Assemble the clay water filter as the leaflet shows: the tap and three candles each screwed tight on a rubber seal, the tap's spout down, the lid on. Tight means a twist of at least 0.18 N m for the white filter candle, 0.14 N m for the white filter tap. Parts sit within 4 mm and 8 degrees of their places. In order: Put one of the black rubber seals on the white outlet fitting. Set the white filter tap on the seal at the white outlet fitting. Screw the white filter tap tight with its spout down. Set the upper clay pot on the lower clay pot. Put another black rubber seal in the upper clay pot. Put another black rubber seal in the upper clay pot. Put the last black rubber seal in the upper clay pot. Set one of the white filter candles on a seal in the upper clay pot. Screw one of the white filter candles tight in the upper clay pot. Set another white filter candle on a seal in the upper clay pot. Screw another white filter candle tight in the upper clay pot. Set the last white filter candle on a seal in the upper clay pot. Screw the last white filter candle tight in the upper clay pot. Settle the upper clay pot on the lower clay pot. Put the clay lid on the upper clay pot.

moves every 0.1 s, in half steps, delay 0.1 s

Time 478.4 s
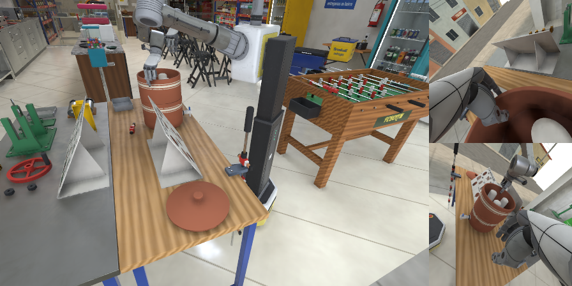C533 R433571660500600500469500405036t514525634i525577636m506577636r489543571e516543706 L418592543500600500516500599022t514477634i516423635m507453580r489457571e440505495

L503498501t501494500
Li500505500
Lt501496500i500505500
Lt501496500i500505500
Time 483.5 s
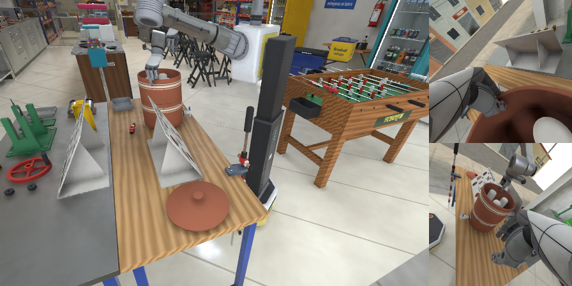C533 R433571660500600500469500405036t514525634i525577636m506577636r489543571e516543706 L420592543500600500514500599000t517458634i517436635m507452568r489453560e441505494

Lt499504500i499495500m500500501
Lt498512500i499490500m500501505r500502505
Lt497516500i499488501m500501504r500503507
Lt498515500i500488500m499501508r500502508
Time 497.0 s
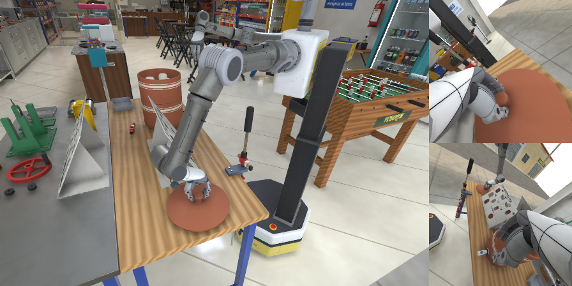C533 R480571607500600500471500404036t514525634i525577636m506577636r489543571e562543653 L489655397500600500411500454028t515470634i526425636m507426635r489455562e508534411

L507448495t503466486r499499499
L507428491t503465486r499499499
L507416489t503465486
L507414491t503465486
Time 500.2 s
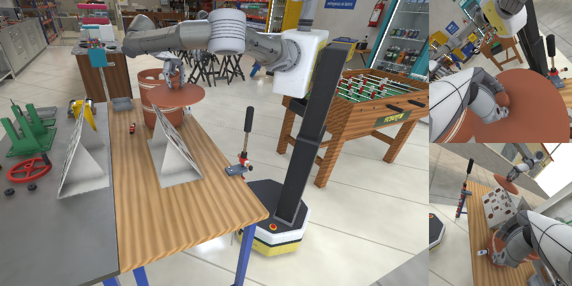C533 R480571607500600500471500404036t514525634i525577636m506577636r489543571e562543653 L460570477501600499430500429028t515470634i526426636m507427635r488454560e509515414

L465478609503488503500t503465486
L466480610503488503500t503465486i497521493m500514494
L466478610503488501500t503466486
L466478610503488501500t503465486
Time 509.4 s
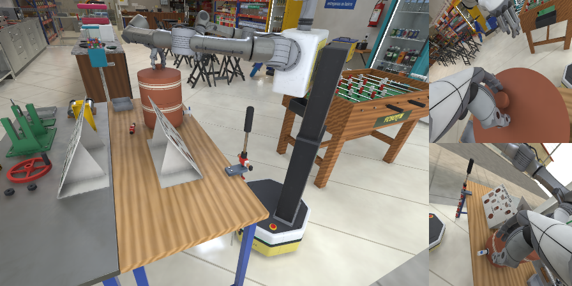C533 R480571607500600500471500404036t514525634i525577636m506577636r489543571e562543653 L423577572500600492462492408063t513485634i525405635m507406634r489456569e472532496

Li501508501m500499501
Lm500501501
Lm500502501
Lm500503501
Lm500503501
Lm500504501
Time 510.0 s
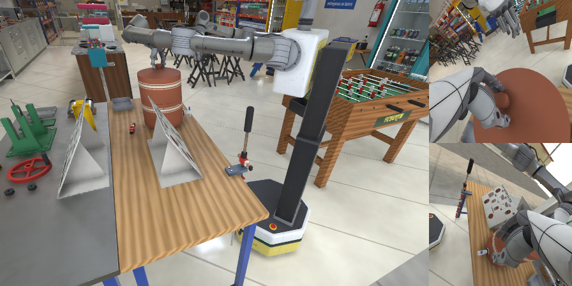C533 R480571607500600500471500404036t514525634i525577636m506577636r489543571e562543653 L423577572500600492462492408059t513485634i526413636m507407635r489457571e472532496

L506500498m500505501
L506492498m500505501
L503478497m500505500
L506460498500496500500
L514446497500490500500m500501499
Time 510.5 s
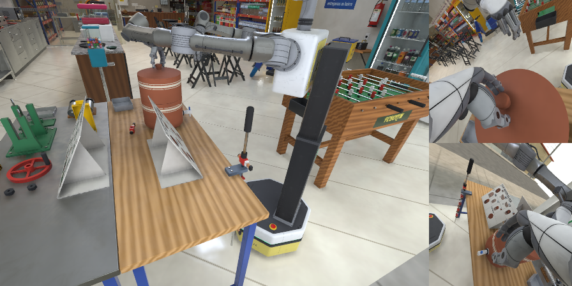C533 R480571607500600500471500404036t514525634i525577636m506577636r489543571e562543653 L423574572500600492462492408056t513485634i526413636m507413636r489457571e472531496

L525432493498476501500
L535424491500462500500
L541422489502456499500
L541426489502456499500
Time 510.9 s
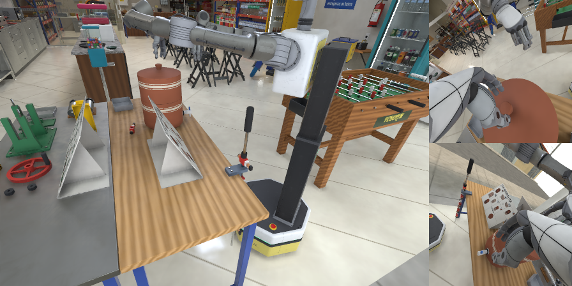C533 R480571607500600500471500404036t514525634i525577636m506577636r489543571e562543653 L428560570501600491483492402056t513485634i526413636m507413635r489457571e472522487

L534442494500466500500
L523462498500480500500e509472488
L513478500e503486503
L506490500e501496508
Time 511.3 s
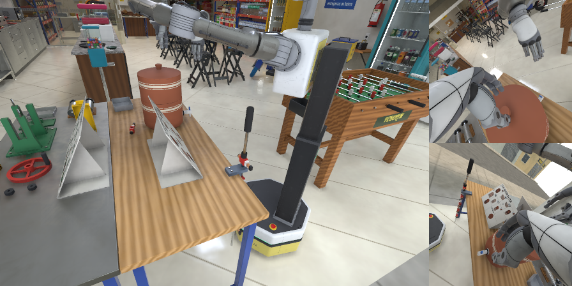C533 R480571607500600500471500404036t514525634i525577636m506577636r489543571e562543653 L434549569503600492504492400056t513485634i526413636m507413635r489457571e475513477

L504496501
hold
hold
hold
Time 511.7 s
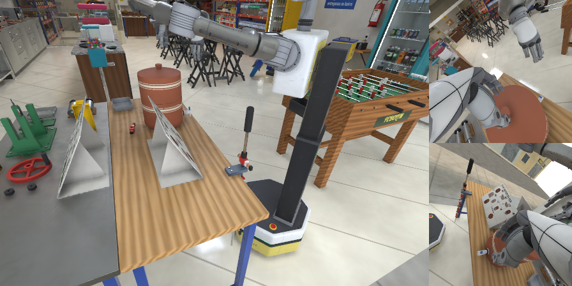C533 R480571607500600500471500404036t514525634i525577636m506577636r489543571e562543653 L434548569503600492504492400056t513485634i526413636m507413635r489457571e475512476

hold
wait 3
L503500501
hold
hold
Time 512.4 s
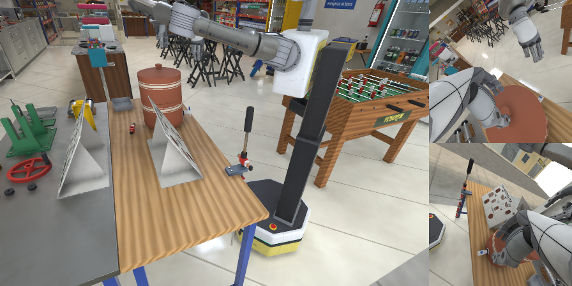C533 R480571607500600500471500404036t514525634i525577636m506577636r489543571e562543653 L434549569503600492504492400056t513485634i526413636m507413635r489457571e475512477

hold
hold
hold
hold
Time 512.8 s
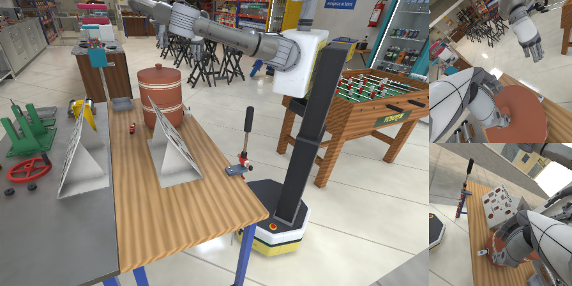C533 R480571607500600500471500404036t514525634i525577636m506577636r489543571e562543653 L434549569503600492504492400056t513485634i526413636m507413635r489457571e475512477

hold
hold
hold
hold
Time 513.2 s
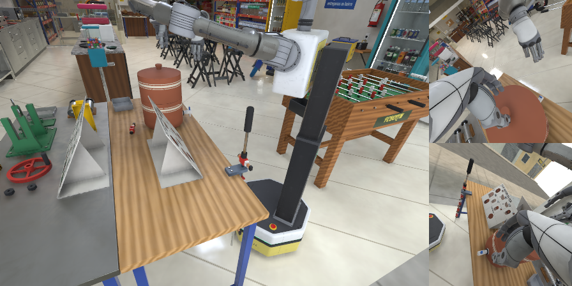C533 R480571607500600500471500404036t514525634i525577636m506577636r489543571e562543653 L434549569503600492504492400056t513485634i526413636m507413635r489457571e475512477

done
